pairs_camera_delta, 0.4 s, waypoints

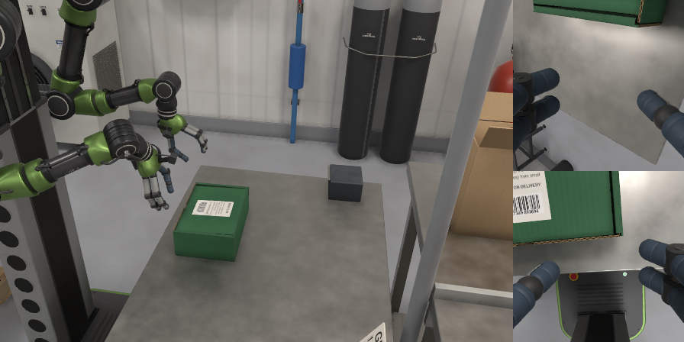R -251 70 1330, 29 83 48, -15 53 -83, 60, tips 0 -39 146, 12 39 147, -12 39 146. L -204 -61 1569, 56 75 35, -82 42 40, 59, tips 0 39 146, 12 -38 147, -12 -38 147. Base. Camera 943, 1 -85 -52

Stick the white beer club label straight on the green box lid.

R: position x=-1 y=+1 z=-2 rotation rx=-0.8 ry=+0.2 rz=-0.1 grip=+1 thumb thumb_x=+0 thumb_y=+0 thumb_z=+0 index index_x=+0 index_y=+0 index_z=+0 middle middle_x=+0 middle_y=+0 middle_z=+0 | L: position x=+1 y=+1 z=+0 rotation rx=+0.0 ry=-0.1 rz=+0.1 grip=+1 thumb thumb_x=+0 thumb_y=+0 thumb_z=+0 index index_x=+0 index_y=-1 index_z=+0 middle middle_x=+0 middle_y=-1 middle_z=+0 | base forward=+0 left=+0 turn_left=+0.0
